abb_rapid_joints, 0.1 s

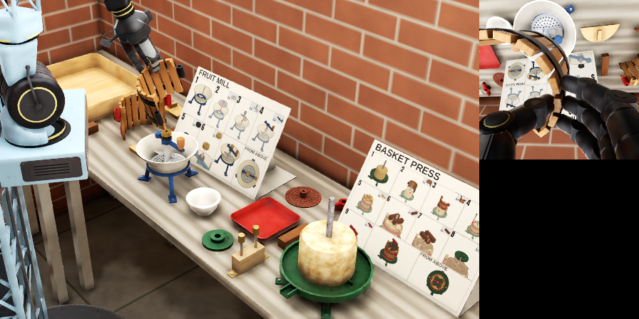R joints -16 -3 37 142 -28 25 -35, 368 310 390, 36 9 -93, -36 93 -4, 5, tips 0 -16 175, 30 9 177, 0 13 178, -30 6 176. Torso joints 594. Base. Camera 278 -1556 1218, 16 83 -53, 98 -18 0
MoveAbsJ [-16.1,-2.8,36.7,142.4,-28.0,25.2,-34.6], vmax, fine, tool0;
g_MoveTo 4.8;
Set_thumb [0.0,-15.5,174.9];
Set_index [30.3,9.1,177.4];
Set_middle [0.0,12.6,178.1];
Set_ring [-30.3,6.1,176.3];
Set_torso [594.0];
Set_base [0.0,0.0,0.0];

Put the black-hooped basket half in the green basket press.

MoveAbsJ [-12.5,-2.1,33.4,141.5,-30.4,26.8,-31.5], vmax, fine, tool0;
g_MoveTo 0.0;
Set_thumb [0.0,4.2,165.0];
Set_index [30.3,-1.4,172.8];
Set_middle [0.0,-1.4,172.2];
Set_ring [-30.3,-0.8,173.1];
